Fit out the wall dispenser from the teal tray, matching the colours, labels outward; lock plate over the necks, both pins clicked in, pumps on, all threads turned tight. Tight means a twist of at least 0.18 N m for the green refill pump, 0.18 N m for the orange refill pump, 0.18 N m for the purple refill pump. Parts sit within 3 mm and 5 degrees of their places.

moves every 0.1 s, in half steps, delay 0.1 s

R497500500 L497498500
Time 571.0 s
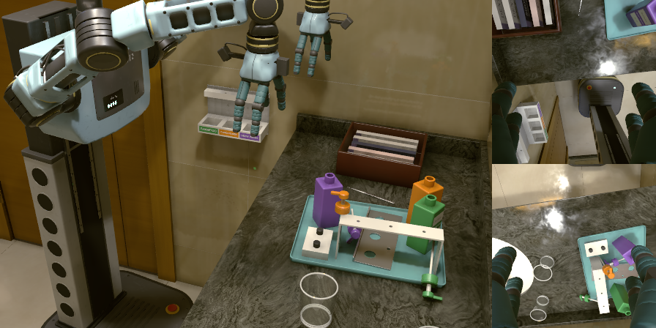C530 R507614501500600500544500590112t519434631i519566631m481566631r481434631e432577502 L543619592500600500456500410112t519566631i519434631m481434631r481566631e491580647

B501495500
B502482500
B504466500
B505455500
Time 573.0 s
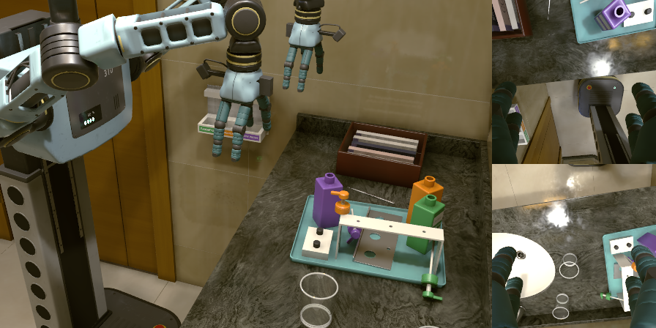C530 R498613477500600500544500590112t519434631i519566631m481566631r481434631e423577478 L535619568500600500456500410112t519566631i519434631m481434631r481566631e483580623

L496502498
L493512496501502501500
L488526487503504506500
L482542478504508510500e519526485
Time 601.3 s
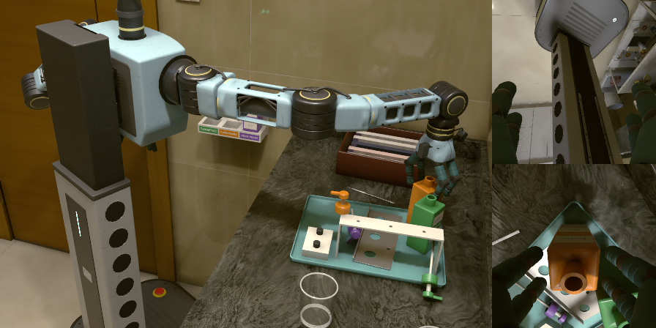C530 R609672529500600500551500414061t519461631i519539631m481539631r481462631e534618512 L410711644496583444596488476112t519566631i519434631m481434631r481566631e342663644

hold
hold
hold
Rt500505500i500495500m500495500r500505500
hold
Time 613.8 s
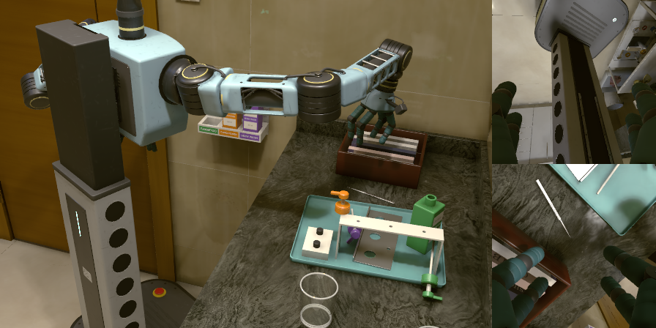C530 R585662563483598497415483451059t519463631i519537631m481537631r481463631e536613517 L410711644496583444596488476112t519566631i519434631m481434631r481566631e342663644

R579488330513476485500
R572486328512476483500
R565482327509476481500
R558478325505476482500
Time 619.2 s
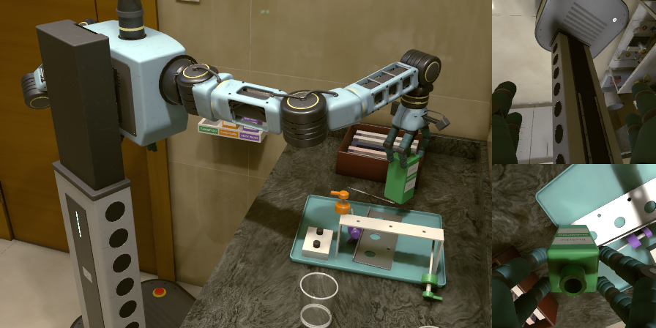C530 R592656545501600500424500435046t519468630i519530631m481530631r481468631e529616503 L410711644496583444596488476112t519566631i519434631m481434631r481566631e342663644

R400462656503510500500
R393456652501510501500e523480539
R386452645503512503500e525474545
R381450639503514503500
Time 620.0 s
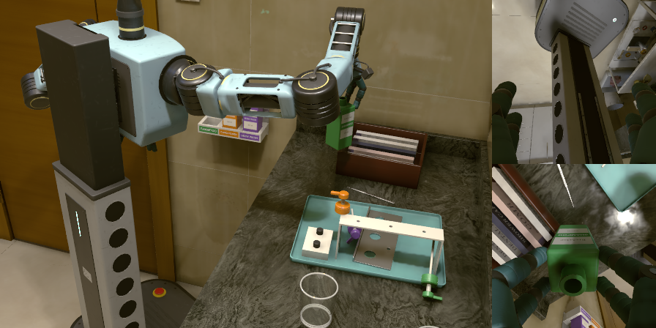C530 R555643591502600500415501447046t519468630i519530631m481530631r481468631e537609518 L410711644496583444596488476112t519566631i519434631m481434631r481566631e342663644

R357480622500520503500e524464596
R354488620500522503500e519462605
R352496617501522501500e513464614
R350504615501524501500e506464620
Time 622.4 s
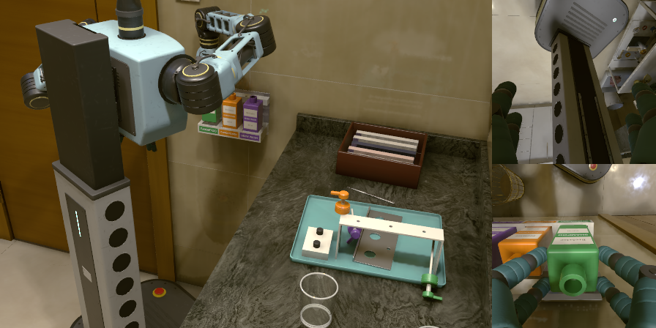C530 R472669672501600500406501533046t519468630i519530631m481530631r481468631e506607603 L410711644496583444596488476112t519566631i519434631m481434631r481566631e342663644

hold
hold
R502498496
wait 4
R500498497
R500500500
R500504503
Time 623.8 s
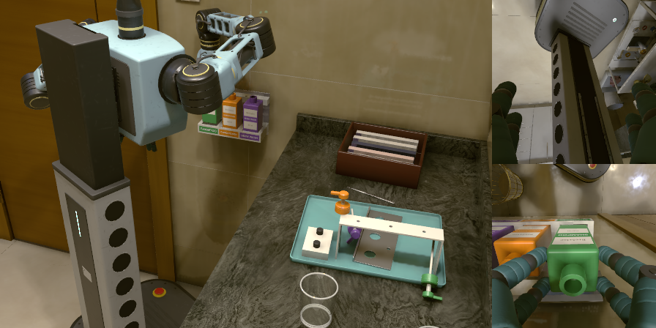C530 R472671673500600500406500533046t519468630i519530631m481530631r481468631e506608604 L410711644496583444596488476112t519566631i519434631m481434631r481566631e342663644

R500510497
R500512497
R500512497
R500512497
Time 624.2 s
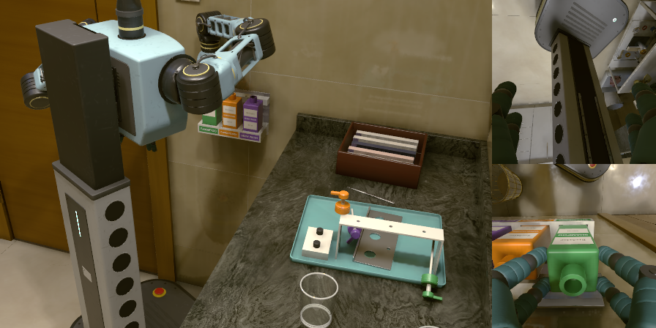C530 R472673673500600500406500533046t519468630i519530631m481530631r481468631e506609604 L410711644496583444596488476112t519566631i519434631m481434631r481566631e342663644

R499512496
R499512496
R499512496
R500512497
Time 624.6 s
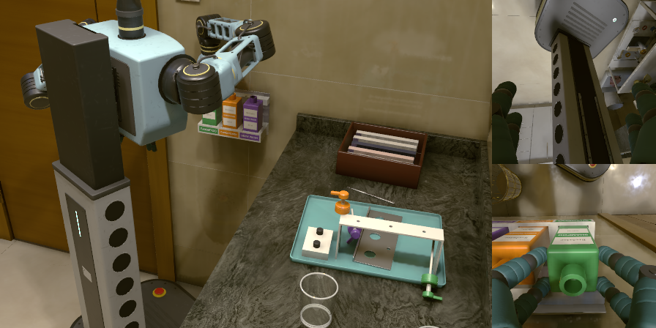C530 R472676673500600501406500533046t519468630i519530631m481530631r481468631e506610604 L410711644496583444596488476112t519566631i519434631m481434631r481566631e342663644

R500512497
R500512497
R500512497
R500508497
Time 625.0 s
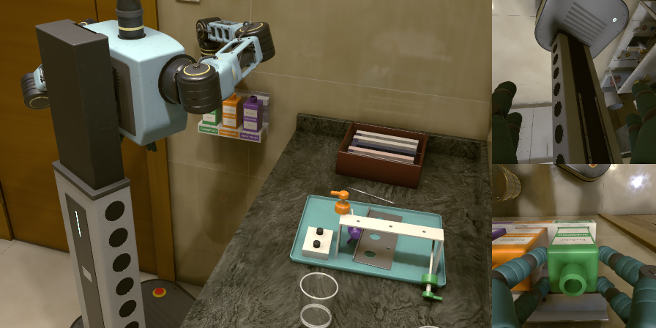C530 R472678673500600500406500533046t519468630i519530631m481530631r481468631e506611604 L410711644496583444596488476112t519566631i519434631m481434631r481566631e342663644

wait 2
R499502496t500515497i500475492m500475492r500525493
Rt500505499i500491498m500491498r500509498
Rt500499500i500501500m500501500r500499500
R500498497t500497500i500503500m500503500r500497500
R502480496t500496500i500504500m500504500r500496500
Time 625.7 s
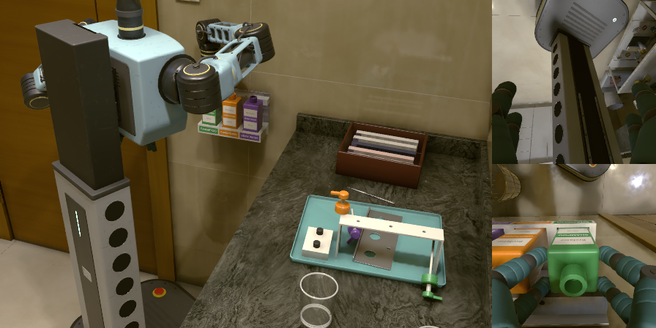C530 R472678673500600501406500533049t519467630i519532631m481532631r481467631e506612604 L410711644497583444596488476112t519566631i519434631m481434631r481566631e342663644

R503458494
R510434488499498501500
R522422474494498503500i500502500m500502500
R551434444487494507500i500502500r500499500
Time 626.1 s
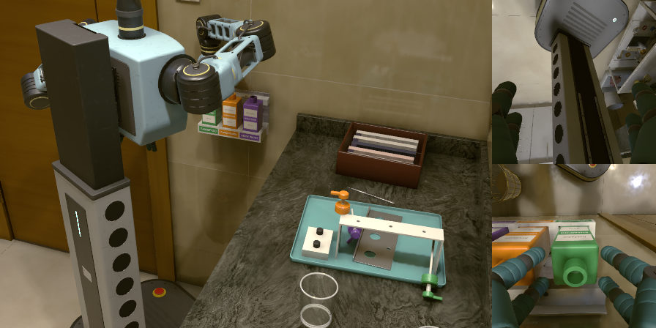C530 R473671672499600500406499533056t519464630i519535631m481535631r481464631e507608603 L410711644497583444596488476112t519566631i519434631m481434631r481566631e342663644

R581454414481492509500t500500501
R603476385477490511500
R616490367477488513500t500500501
R621498357477488513500
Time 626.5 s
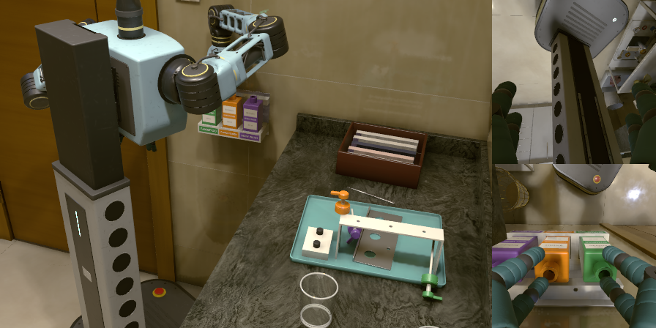C530 R487665657495599490404498528057t519463631i519536631m481536631r481464631e521605592 L410711644497583444596487476112t519566631i519434631m481434631r481566631e342663644

R621502351480488513500
R620504350484490512500
R617506347485490511500e571504360
R616506345488492511500
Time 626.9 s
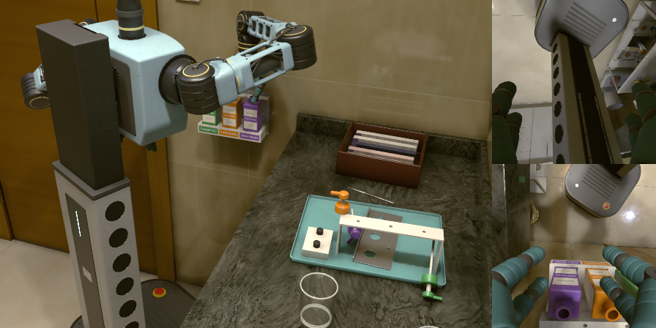C530 R505666635489598482403493523057t519463631i519536631m481536631r481464631e535606572 L410711644497583444596487476112t519566631i519434631m481434631r481566631e342663644

R613506345491494508500
R610508342493496507500
R607512340494496505500
R605516339
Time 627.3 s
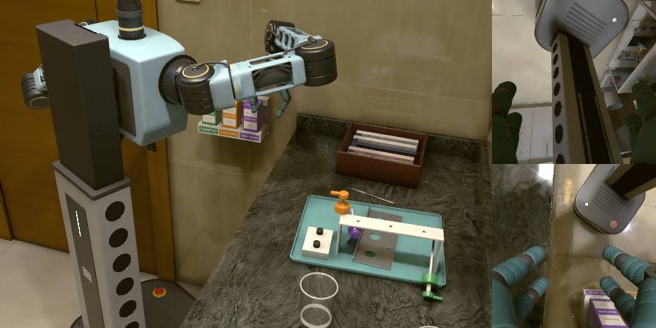C530 R521666615485597479403490521057t519463631i519536631m481536631r481464631e541608548 L410711644497583444596487476112t519566631i519434631m481434631r481566631e342663644

R600520338497496503500
R598526338
R595530335499498499500
R591532333500500497500
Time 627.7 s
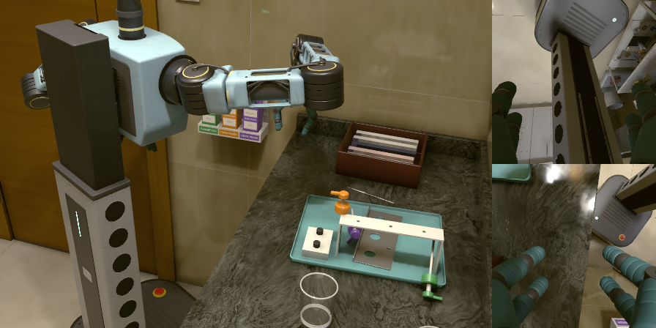C530 R538670587484596478403488520057t519463631i519536631m481536631r481464631e539613524 L410711644497583444596488476112t519566631i519434631m481434631r481566631e342663644

R586532332500500494500
R582532330497498491500
R577530327495498489500
R572524326489496488500
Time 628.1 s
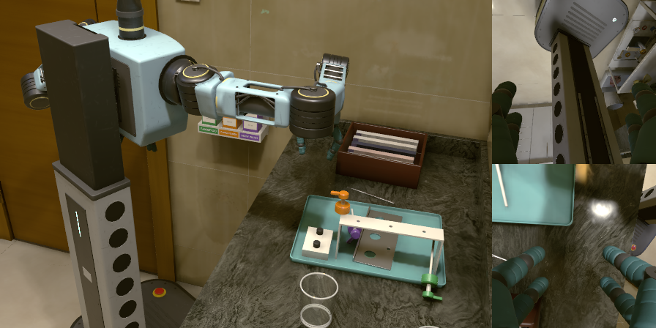C530 R552675562487597479402491519057t519463631i519536631m481536631r481464631e529618504 L410711644496583444596488476112t519566631i519434631m481434631r481566631e342663644

R565518324482494489500
R558510325472494491500
R547508333466494493500e451516456
R533514362469496496500e460516469
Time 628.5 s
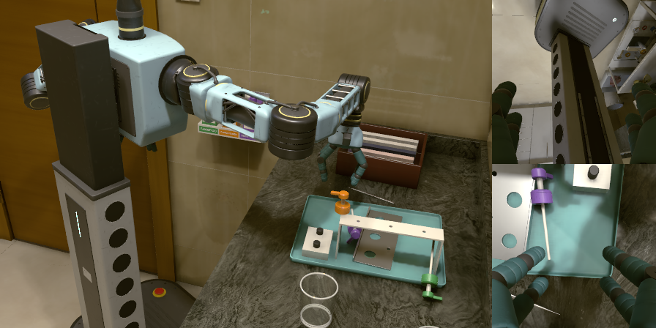C530 R562677536492595469402498517057t519463631i519536631m481536631r481464631e519621493 L410711644496583444596488476112t519566631i519434631m481434631r481566631e342663644

R518524396476496498500
R506522437
hold
hold
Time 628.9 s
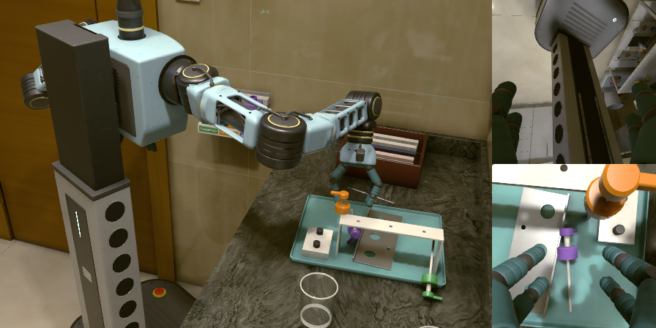C530 R564680523493591460401500516057t519463631i519536631m481536631r481464631e516622490 L410710644496583444596488476112t519566631i519434631m481434631r481566631e342663644

R499502496
hold
hold
hold
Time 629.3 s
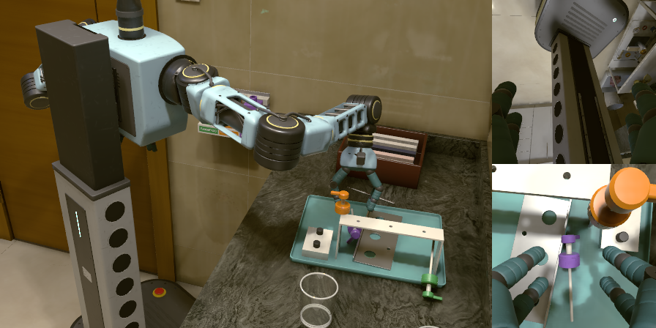C530 R564681522494591459401500516057t519463631i519536631m481536631r481464631e516623490 L410711644496583444596488476112t519566631i519434631m481434631r481566631e342663644

hold
R499498501
R497498503
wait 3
R503516492491498503500t500505500i500495500m500495500r500505500
R508534482483496502500
R508548473480496502500t500505500i500495500m500495500r500505500
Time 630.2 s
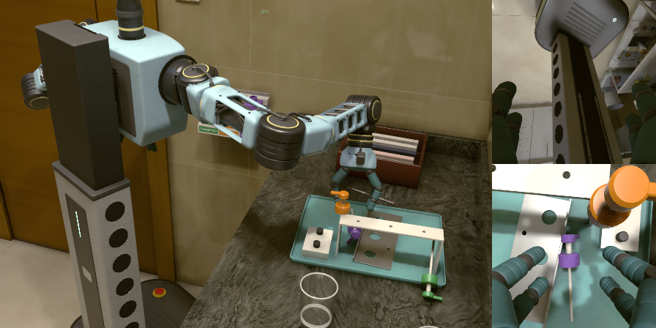C530 R565682522493590457401500515053t519466631i519535631m481535631r481465631e517622491 L410711644496583444596488476112t519566631i519434631m481434631r481566631e342663644

R505554470483496502500t500504499i500494499m500494499r500506499
R500552470t500514497i500479495m500479495r500521495
R497544473t500506499i500491499m500491499r500509499
R495530480t500498501i500503501m500503501r500497501
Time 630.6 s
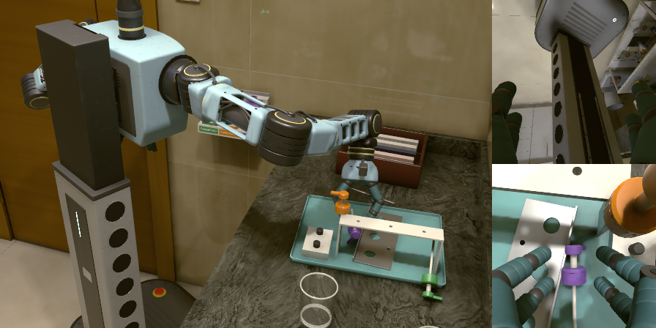C530 R566690517493586449401499513027t519477629i519520629m481520629r481480629e518622492 L410711644496583444596488476112t519566631i519434631m481434631r481566631e342663644

hold
Rm500510502r500490502
Rm500504501r500496501
Rt500499500
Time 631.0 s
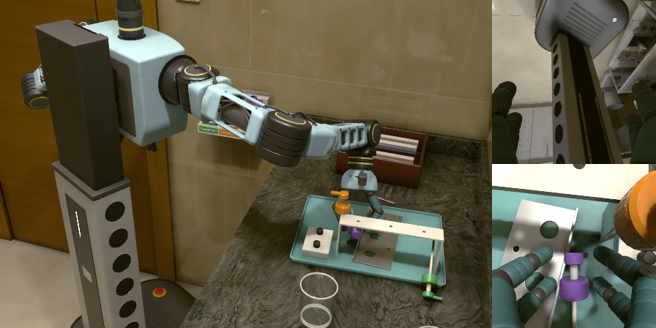C530 R565693515493586449401500513043t519470631i519529631m481530631r481470631e518622492 L410711644496583444596488476112t519566631i519434631m481434631r481566631e342663644

hold
Rt500506500i500494500m500494500r500506500
Rt500512500i500488500m500488500r500512500
Rt500512500m500488500r500512500
Rt500504499i500494499m500493499r500507499
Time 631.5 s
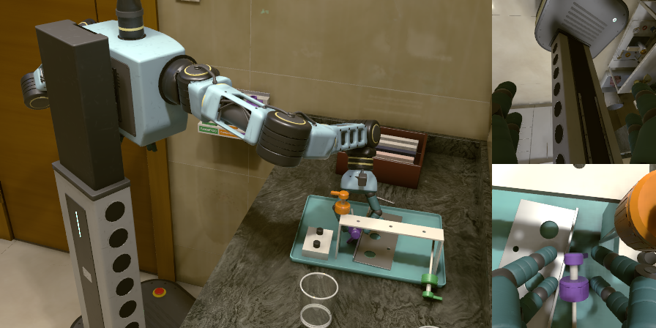C530 R565693515493586449401500513022t519481631i519519631m481522632r481477632e518622492 L410711644496583444596488476112t519566631i519434631m481434631r481566631e342663644

Rt500505498i500490497m500488496r500512496
Rt500509496i500485494m500481493r500519493
Rt500509496i500485494m500480492r500520492
Ri500490496
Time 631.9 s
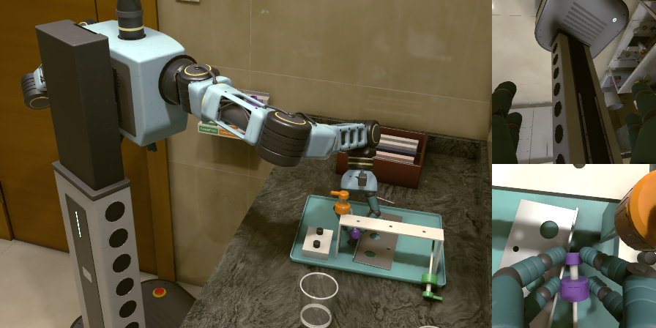C530 R565693515493586449401500513000t519489627i519506626m481521631r481479631e518622492 L410711644496583444596488476112t519566631i519434631m481434631r481566631e342663644

Rt500502499i500496498
Ri500499500
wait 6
R500484506503492500500
R500472511507480504500
R502472526515452510500
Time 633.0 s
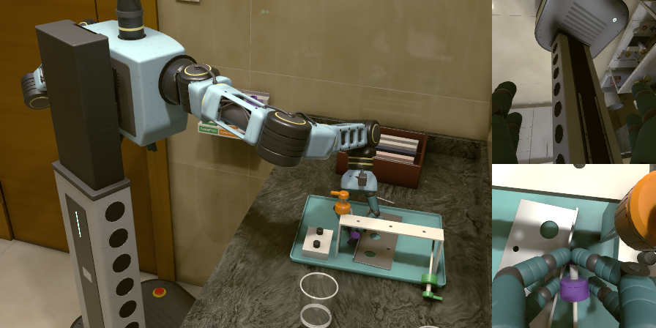C530 R566691516494586450400499510000t519490627i519505626m481521631r481479631e517622491 L410711644496583444596488476112t519566631i519434631m481434631r481566631e342663644

R503484538521422516500
R501492542525396521500e468506478
R500496544525378523500e460508472
R497494541523368522500e452508469
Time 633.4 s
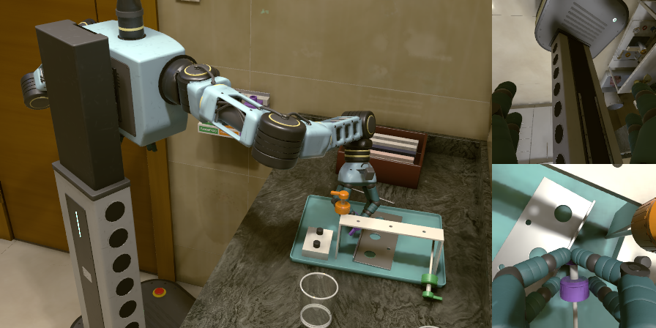C530 R566689522506592461408491463000t519490627i519505626m481521631r481479631e513622488 L410711644496583444596488476112t519566631i519434631m481434631r481566631e342663644

R494494541520362522500e449510469
R493492539518360516500
R492492541514360512500
R489492541511360506500
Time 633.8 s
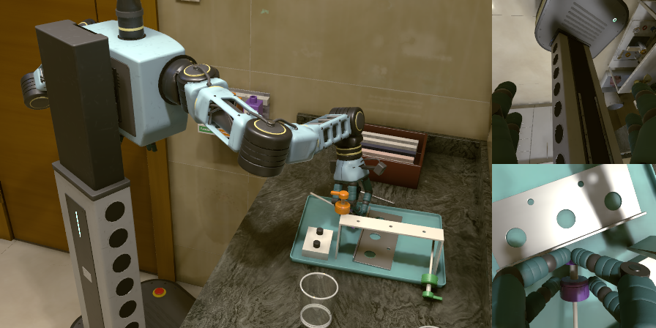C530 R566689529519596480457490410000t519490627i519505626m481521631r481479631e506623484 L410711644496583444596488476112t519566631i519434631m481434631r481566631e342663644

R486492541508358503500e447504476
R486492541507358496500e446506477
R483492540505358490500e450504481
R482492542502358485500e450504481
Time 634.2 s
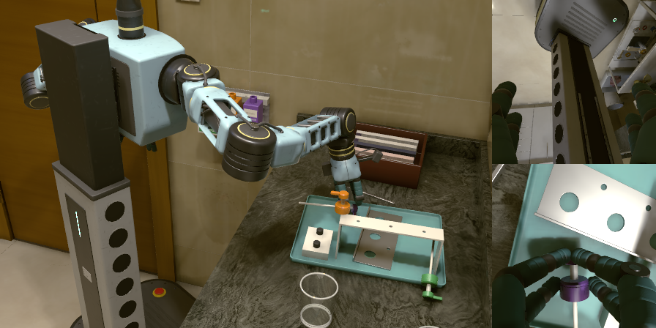C530 R564688536525597502531493405000t519490627i519505626m481521631r481479631e498624480 L410711644496583444596488476112t519566631i519434631m481434631r481566631e342663644

R480492540502360479500
R479494539502360473500
R475498535500362467500e454500489
R470504520498368463500e444502487
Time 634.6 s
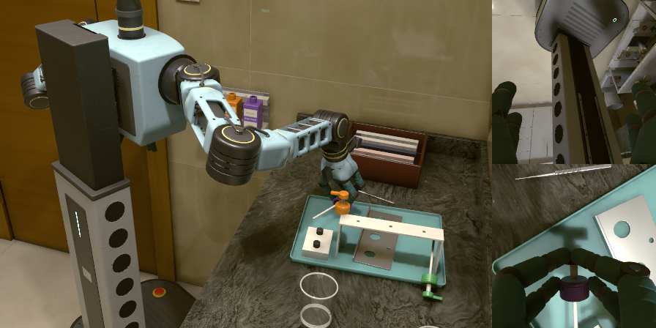C530 R561687542528593523586486451000t519490627i519505626m481521631r481479631e491623478 L410711644496583444596488476112t519566631i519434631m481434631r481566631e342663644

R466512504496378460500e441504489
R469524490496404466500e444502490
R475532485495432474500
R485530487496460484500
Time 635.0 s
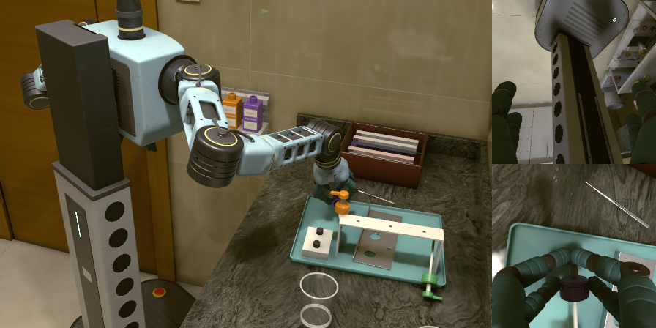C530 R556690543528589537595469503000t519490627i519505626m481521631r481479631e483624476 L410710644496583444596488476112t519566631i519434631m481434631r481566631e342663644

hold
hold
hold
hold
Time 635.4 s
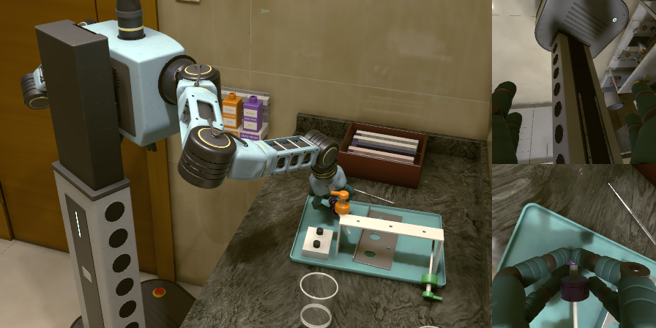C530 R556692542528588539593465512000t519490627i519505626m481521631r481479631e481624476 L410711644496583444596488476112t519566631i519434631m481434631r481566631e342663644

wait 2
R499502499
R499506499503500500500
R499508499
R499508499504500502500
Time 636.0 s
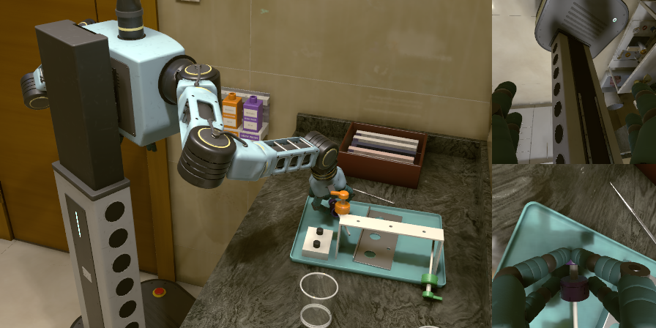C530 R555693541528588540593466511000t519490627i519505626m481521631r481479631e481624476 L410711644496583444596488476112t519566631i519434631m481434631r481566631e342663644

R499508499
R500510500503500500500
R499510501
R499512501
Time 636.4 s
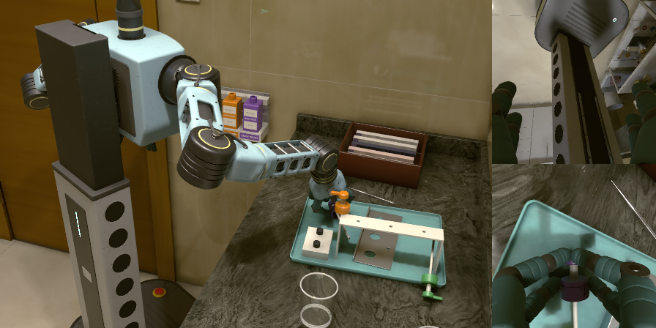C530 R555694541527587541593466511000t519490627i519504625m481521631r481479631e481624476 L410711644496583444596488476112t519566631i519434631m481434631r481566631e342663644

R500498500
hold
hold
hold
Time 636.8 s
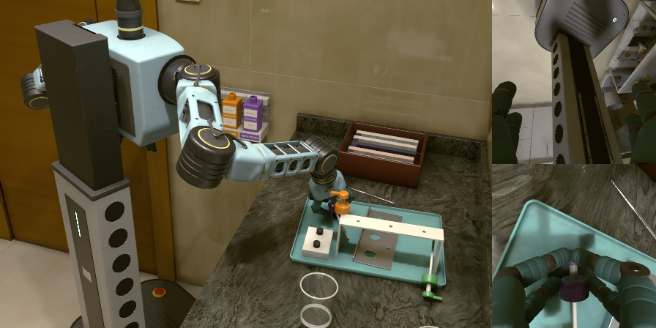C530 R556694541527587541593465511000t519490627i519504625m481521631r481478631e481624476 L410711644496583444596488476112t519566631i519434631m481434631r481566631e342663644

hold
R499500501
Rt500500501m500482493r500519493
R499500501t500495502i500506502m500488496r500513496
Rt500487503i500517505m500500499r500501499
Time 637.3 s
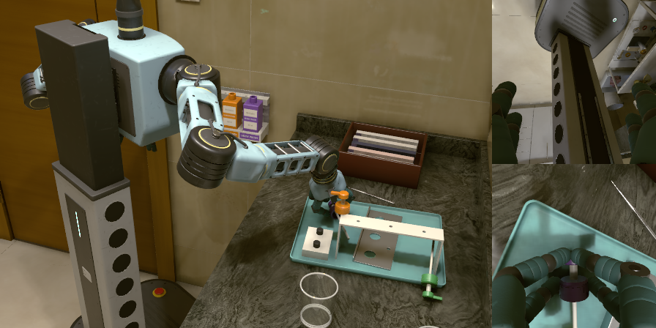C530 R556694541527587541593466511000t519489628i519505626m481521631r481478631e481624476 L410711644496583444596488476112t519566631i519434631m481434631r481566631e342663644

Rt500482503i500524505m500508500r500493500
R499498501t500485502i500521504m500509500r500491500
Rm500509501r500491500
Rm500504500r500496500
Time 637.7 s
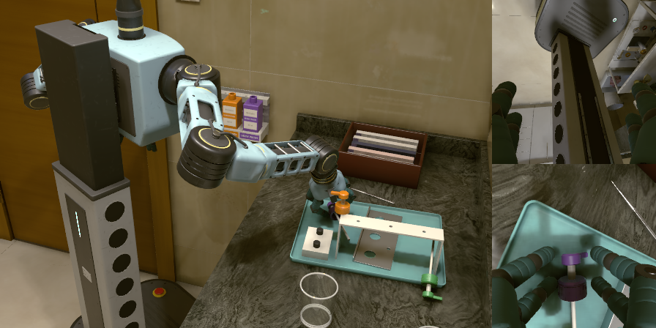C530 R555694541527587541593466511041t519471631i519528631m481529631r481471631e481624476 L410711644496583444596488476112t519566631i519434631m481434631r481566631e342663644

R500498500i500502500m500501500
R500494500
R500478500
R500458500
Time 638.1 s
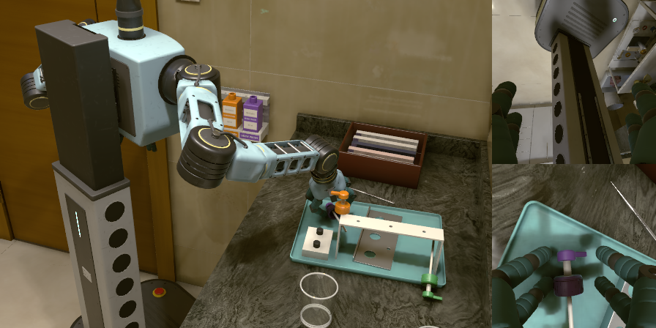C530 R555692541527587541593466511044t519470631i519530631m481530631r481469631e481624476 L410711644496583444596488476112t519566631i519434631m481434631r481566631e342663644

R500436500499500501500e487494498
R507424493497506506500e497492500
R536436469482528525500e549484506
R567456437467556547500e604476518
